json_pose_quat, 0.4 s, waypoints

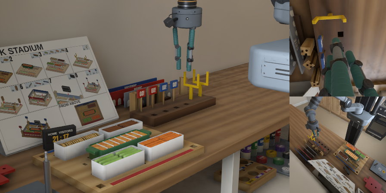R 602 -171 162, 3 -3 -100, -75 -66 0, 30. Base. Camera -331 960 456, 68 -68 -27, -71 -71 0
{"arm": {"position": [0.602, -0.171, 0.162], "rotation": [0.007, 0.910, -0.413, 0.021], "gripper": 0.030}, "base": [0.000, 0.000, 0.000]}

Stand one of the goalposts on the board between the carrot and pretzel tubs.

{"arm": {"position": [0.612, -0.216, 0.150], "rotation": [0.006, 0.873, -0.486, 0.026]}}
